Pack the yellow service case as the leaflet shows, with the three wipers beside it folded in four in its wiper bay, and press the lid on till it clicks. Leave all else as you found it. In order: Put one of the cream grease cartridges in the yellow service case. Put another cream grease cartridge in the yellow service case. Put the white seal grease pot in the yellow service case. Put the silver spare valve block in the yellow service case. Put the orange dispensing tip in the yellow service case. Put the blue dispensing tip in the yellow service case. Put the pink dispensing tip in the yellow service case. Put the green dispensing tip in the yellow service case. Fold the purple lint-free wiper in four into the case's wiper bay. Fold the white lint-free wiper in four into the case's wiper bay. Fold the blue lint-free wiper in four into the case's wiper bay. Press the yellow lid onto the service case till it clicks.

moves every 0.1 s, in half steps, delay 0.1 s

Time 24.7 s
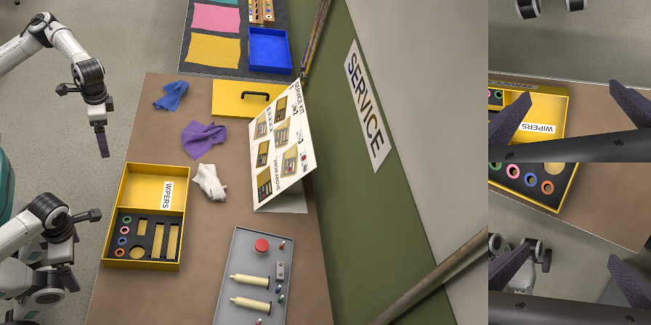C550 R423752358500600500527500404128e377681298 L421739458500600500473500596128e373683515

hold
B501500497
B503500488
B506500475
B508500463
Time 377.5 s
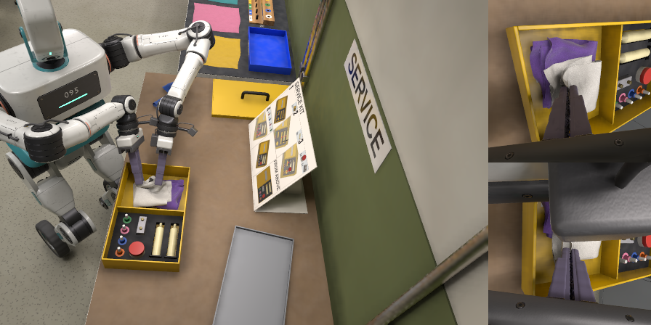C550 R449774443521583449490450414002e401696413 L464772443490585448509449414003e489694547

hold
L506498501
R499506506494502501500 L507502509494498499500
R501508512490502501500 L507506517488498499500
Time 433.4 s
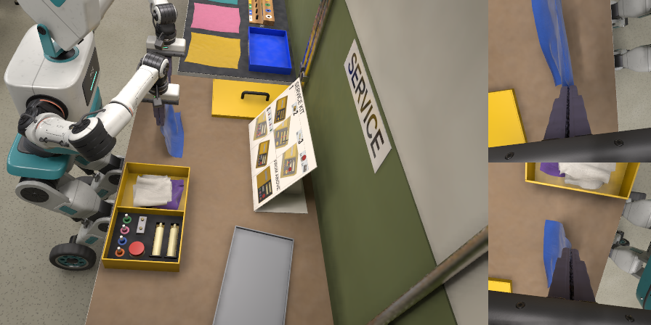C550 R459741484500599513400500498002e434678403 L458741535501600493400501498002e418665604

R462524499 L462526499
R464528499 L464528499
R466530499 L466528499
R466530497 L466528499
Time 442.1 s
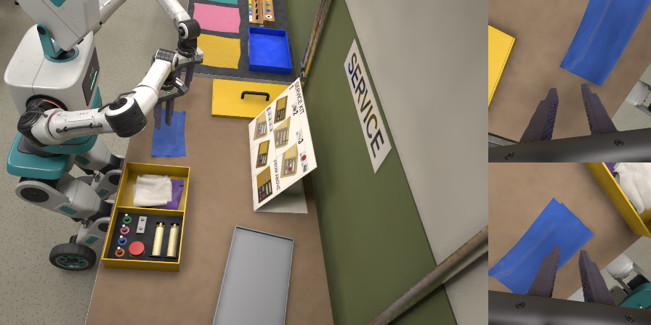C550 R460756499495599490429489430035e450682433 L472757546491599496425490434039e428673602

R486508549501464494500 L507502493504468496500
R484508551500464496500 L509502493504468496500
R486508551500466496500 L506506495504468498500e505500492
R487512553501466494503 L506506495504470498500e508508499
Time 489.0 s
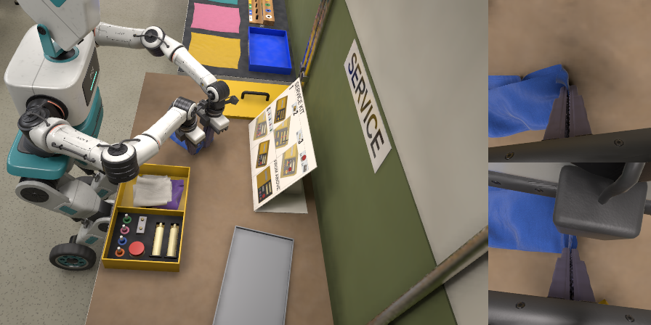C550 R489777486510598519571506430002e448702407 L500780498491600498570505428002e450704547

R498512498 L502508502493498487528
L502508502493498491500
L502506504495500494500
L504506500496500496500
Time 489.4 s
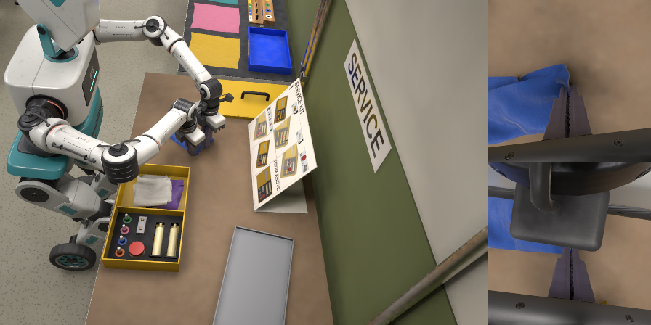C550 R488779486509598518571506430002e448703408 L501781498500600493570496429014e450698556

L505502492
L507500489
L509500489
L509500493
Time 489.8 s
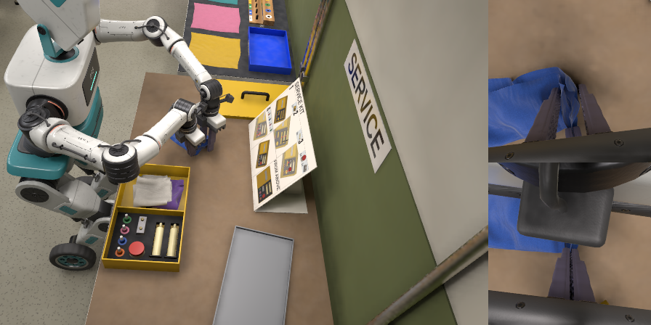C550 R488779486509598518571506430002e448703408 L502782496500600493570495429030e450699554

L506500497
L502502498
L502502500
L504502498
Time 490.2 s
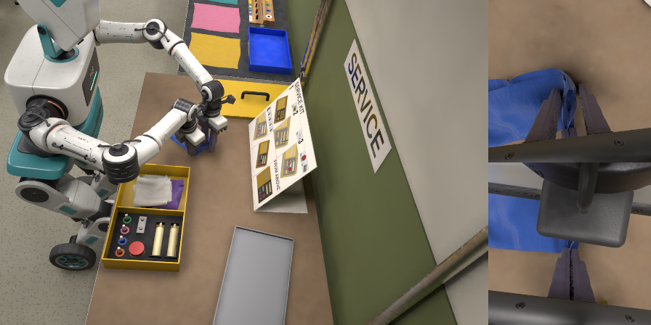C550 R488779486509598518571506430002e448703408 L503782496500600492570494429030e450700553

L508502495
L511500491
L513500491
L513502491
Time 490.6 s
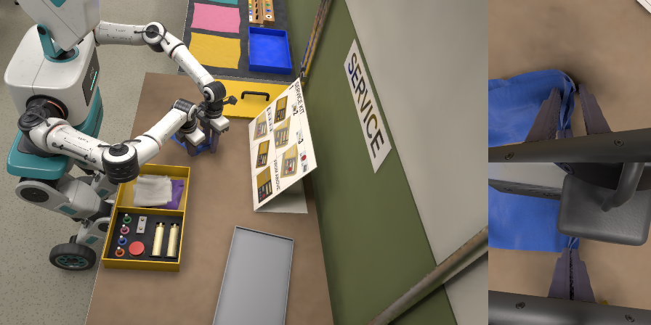C550 R488779486509598518571506430002e448703408 L505782495500600493570495429030e450702549

L511502491
L509500493
hold
hold
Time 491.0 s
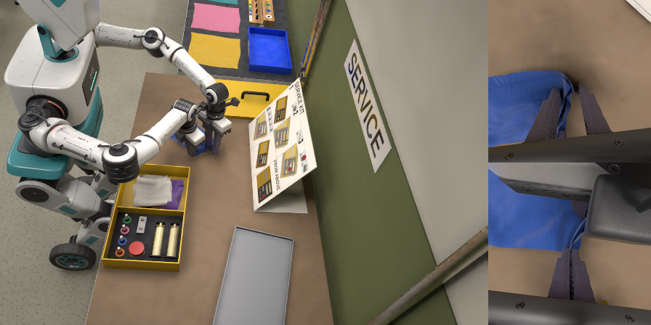C550 R488779486509598518571506430002e448703408 L507782493500600492570495429030e450704546

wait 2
L504502498
hold
L505502494
L505502492
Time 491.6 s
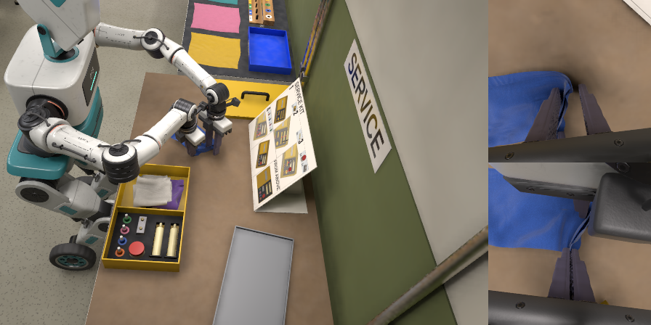C550 R488779486509598518571506430002e448703408 L507782493500600493570495429030e450705545

L505502492
L505502494
hold
L502502498
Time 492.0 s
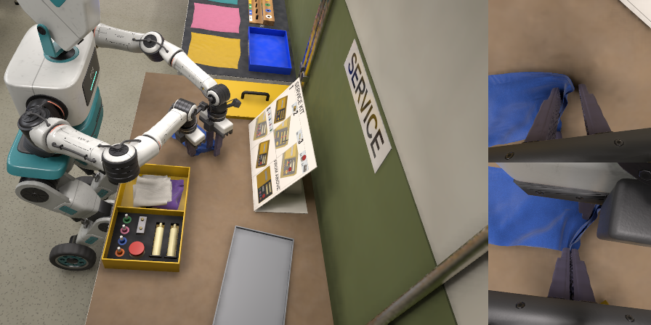C550 R488779486509598518571506430002e448703408 L508782492500600493570495429030e449707542

hold
hold
hold
Le504510504
hold
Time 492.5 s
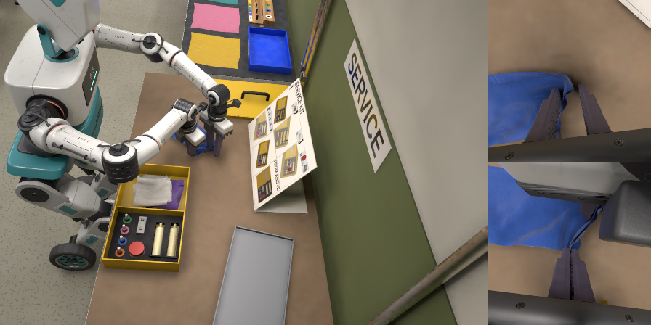C550 R488779486509598518571506430002e448703408 L508782492500600493570495429030e449707542

Le505518508
Le507524509
hold
L502502500500500500491e502516498
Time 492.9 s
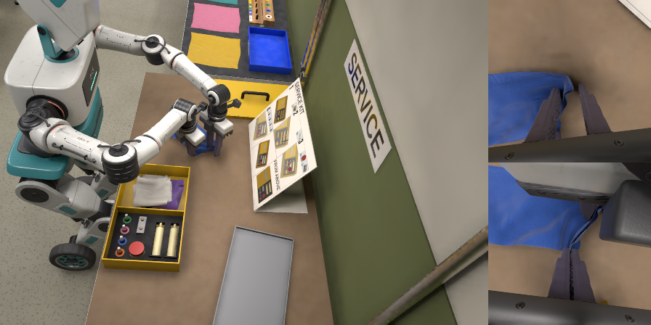C550 R488779486509598518571506430002e448703408 L508782492500600493570495429030e450711544

L502502500502500502500
L500502500502500502483
L496502504
L494502505
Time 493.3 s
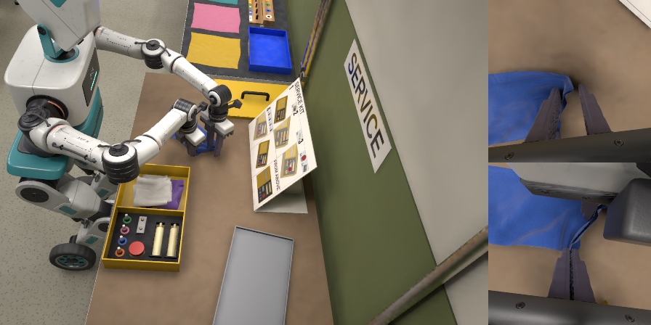C550 R488779486509598518571506430002e448703408 L508782492499600494570496429016e450713543

L495500508500500500497
L495500506500500500493
L496498504500500500495
L496496504
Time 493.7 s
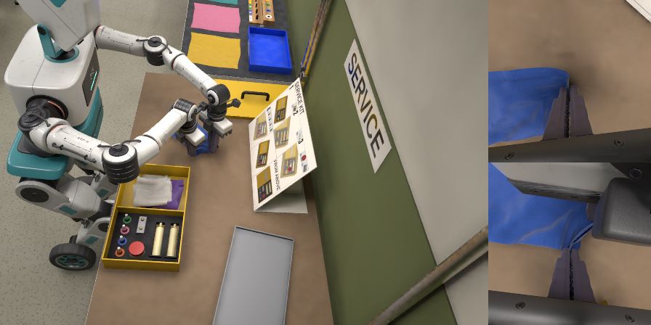C550 R489779486509598518571506430002e448703408 L507782493499600494570496429003e450712546

L498496504
hold
L500498500
L498498500
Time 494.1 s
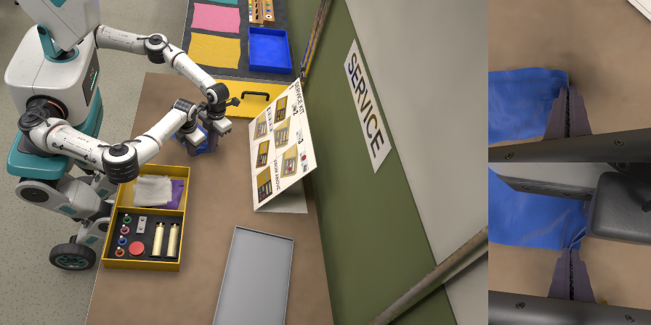C550 R488779486509598518571506430002e448703408 L506781494499600494570496429002e451711548

hold
hold
hold
R502502496498500500500
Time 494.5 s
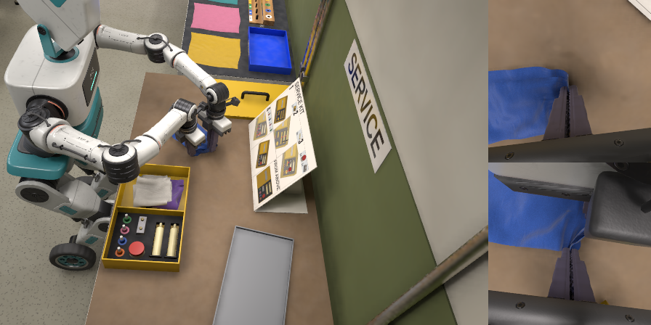C550 R488779486509598518571506430002e448703408 L506781494499600494570496429002e451711548

R506502495498500498500 L500500500
R509500491496500498500
R511500487496500496500
R513500485496500496500
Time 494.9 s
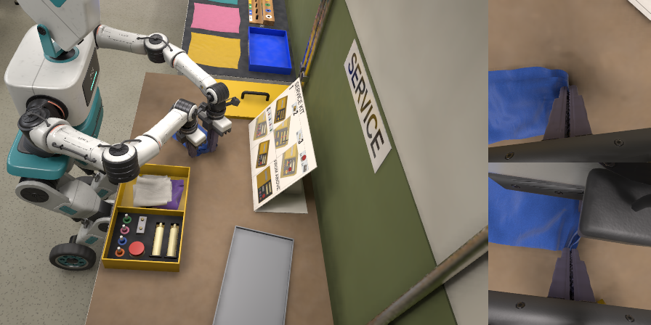C550 R490779484511598515571503430002e448702408 L506781494499600494570496429002e451711548

R514500483
R511500487496502498500
R509500491496502496500
R506500495
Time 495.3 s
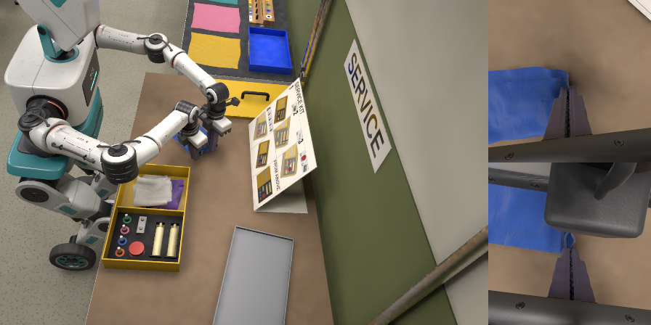C550 R493779481513598513571500429002e448702407 L506781494499600494570496429002e451711548

hold
hold
hold
L502502498502500502507
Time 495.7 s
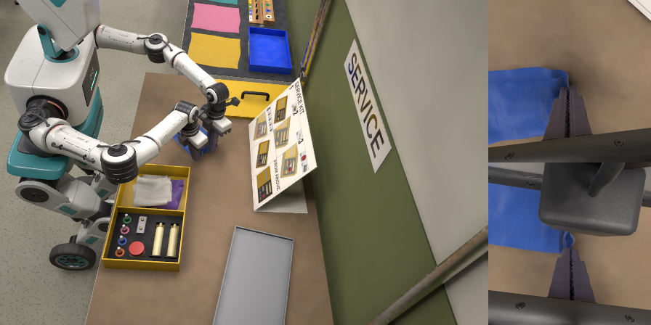C550 R493779481514598513571499429002e448702407 L506781494499600494570496429002e451711548

L502504498502500502495
L502504498
hold
hold
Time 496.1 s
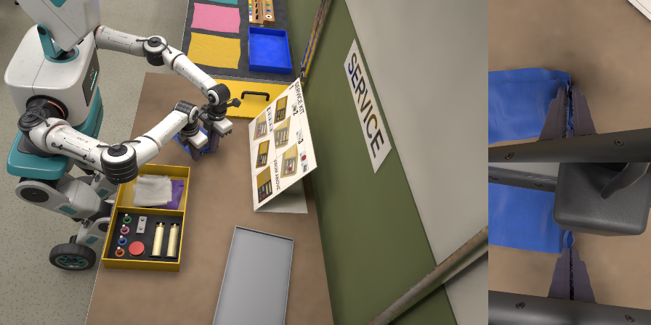C550 R493779481514598513571499429002e448702407 L507781493498600494570498429009e450712545

hold
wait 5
R498492502 L498494502
R498482504 L496484504502500502500
R495468506e498480504 L494470505
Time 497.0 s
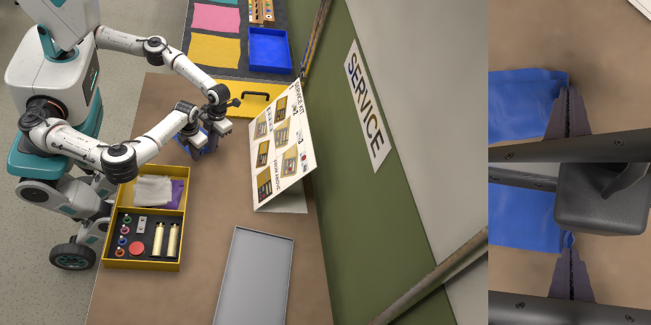C550 R493779481514598513571499429002e448702407 L507781494498600495570498429002e450712545

R493458507e496474504 L493460507500500502500
R491450509e495474506 L491454513500500504500
R491450513e497476508 L489454513
R486452517 L484456519
